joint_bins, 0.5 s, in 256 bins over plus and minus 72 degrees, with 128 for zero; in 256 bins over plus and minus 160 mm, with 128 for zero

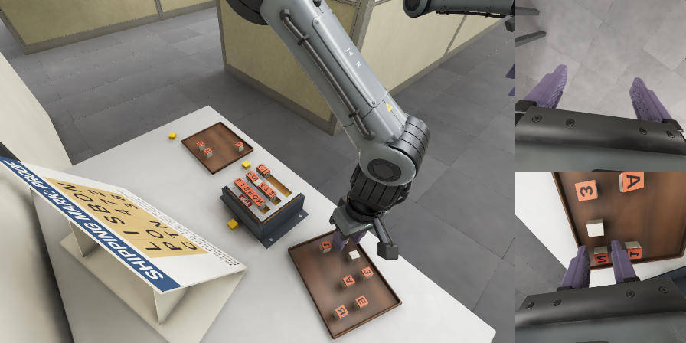R joints 6 79 -44 83 -51 -6 -56, 291 -590 32, 0 1 -100, -62 -78 -1, 34. L joints 35 -16 -34 72 22 -111 16, 532 -57 217, 0 0 -100, 0 100 0, 94. Torso joints 581. Camera 257 -915 561, -34 57 -74, 87 50 -2

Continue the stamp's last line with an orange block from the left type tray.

128 127 128 127 128 128 127 28 128 128 128 128 128 128 128 255 128
